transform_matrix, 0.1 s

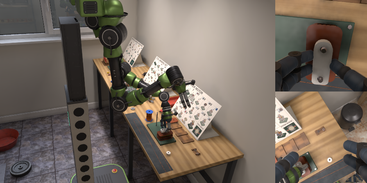R 475 -334 406, 40 -12 -91, -41 -91 -6, 66, tips 0 -42 145, 12 41 147, -12 41 146. L 454 -160 88, 0 4 -100, 1 -100 -4, 21, tips 0 20 145, 12 -18 146, -12 -18 146. Base. Camera -198 -1322 1074, 31 83 -47, 94 -34 3
right matrix: 0.819 -0.409 0.403 0.475 -0.394 -0.911 -0.123 -0.334 0.418 -0.058 -0.907 0.406; gripper: 0.066; thumb: 0.000 -0.042 0.145; index: 0.012 0.041 0.147; middle: -0.012 0.041 0.146
left matrix: 1.000 0.013 0.002 0.454 0.013 -0.999 0.036 -0.160 0.002 -0.036 -0.999 0.088; gripper: 0.021; thumb: 0.000 0.020 0.145; index: 0.012 -0.018 0.146; middle: -0.012 -0.018 0.146
base: 0.000 0.000 0.000

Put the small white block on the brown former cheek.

right matrix: 0.819 -0.409 0.403 0.475 -0.394 -0.911 -0.123 -0.334 0.417 -0.059 -0.907 0.405; thumb: 0.000 -0.043 0.145; index: 0.012 0.042 0.147; middle: -0.012 0.040 0.146
left matrix: 1.000 0.013 0.002 0.455 0.013 -0.999 0.036 -0.160 0.003 -0.036 -0.999 0.073; gripper: 0.022; thumb: 0.000 0.022 0.145; index: 0.012 -0.019 0.146; middle: -0.012 -0.019 0.146
